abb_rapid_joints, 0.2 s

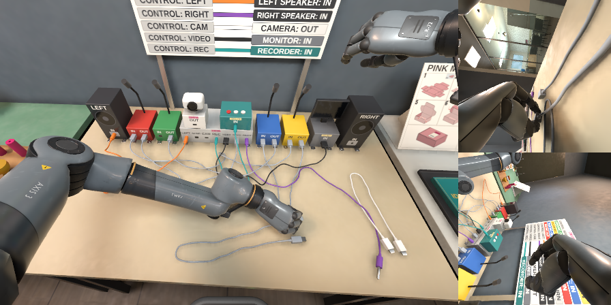R joints 30 126 -36 124 10 18 53, 554 -268 393, 73 -2 -69, 27 93 26, 11, tips 16 27 123, 25 65 125, 6 44 74, -13 41 67. L joints 66 33 -106 98 3 20 2, 360 -182 22, 25 -69 -68, 81 53 -25, 0, tips 11 -36 122, 25 -58 124, 6 -44 66, -13 -41 58. Torso joints 629. Base. Head 0 50. Camera 127 0 599, 64 0 -77, 0 -100 0
T_ROB_R: MoveAbsJ [29.9,125.7,-36.0,123.8,10.3,17.6,53.3], vmax, fine, tool0;
T_ROB_R: g_MoveTo 10.7;
T_ROB_R: Set_thumb [16.5,27.2,123.4];
T_ROB_R: Set_index [25.1,64.7,125.2];
T_ROB_R: Set_middle [5.6,44.0,74.5];
T_ROB_R: Set_ring [-13.1,40.6,66.8];
T_ROB_L: MoveAbsJ [65.7,32.5,-105.6,97.6,2.8,19.9,2.3], vmax, fine, tool0;
T_ROB_L: g_MoveTo 0.0;
T_ROB_L: Set_thumb [11.0,-35.9,122.0];
T_ROB_L: Set_index [24.5,-58.2,124.5];
T_ROB_L: Set_middle [5.6,-44.0,65.9];
T_ROB_L: Set_ring [-13.3,-40.7,58.1];
Set_torso [629.1];
Set_base [0.0,0.0,0.0];
Set_head [0.0,50.1];

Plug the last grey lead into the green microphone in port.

T_ROB_R: MoveAbsJ [30.1,125.8,-36.1,123.9,10.3,17.6,53.3], vmax, fine, tool0;
T_ROB_R: g_MoveTo 10.6;
T_ROB_R: Set_thumb [16.6,27.1,123.4];
T_ROB_R: Set_index [25.4,64.8,125.2];
T_ROB_R: Set_middle [5.6,43.8,74.3];
T_ROB_R: Set_ring [-13.3,40.7,66.0];
T_ROB_L: MoveAbsJ [69.1,35.1,-104.8,102.6,2.9,18.0,5.3], vmax, fine, tool0;
T_ROB_L: Set_thumb [19.0,-48.9,118.5];
T_ROB_L: Set_index [23.0,-42.7,118.5];
T_ROB_L: Set_middle [5.6,-43.9,64.2];
T_ROB_L: Set_ring [-13.3,-41.5,57.0];
